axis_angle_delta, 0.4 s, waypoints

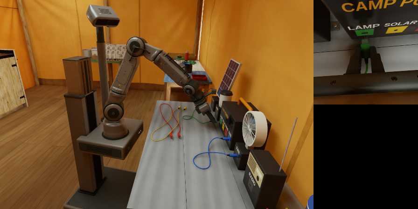R 625 58 46, 59 9 -80, 15 -99 0, 16. Base. Camera 549 -934 511, -22 90 -37, 97 25 2

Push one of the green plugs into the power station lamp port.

position: 1.0 0.1 0.2; rotation: -0.01 0.00 -1.00 0.5; gripper: 0.9
base: 0.0 0.0 0.0
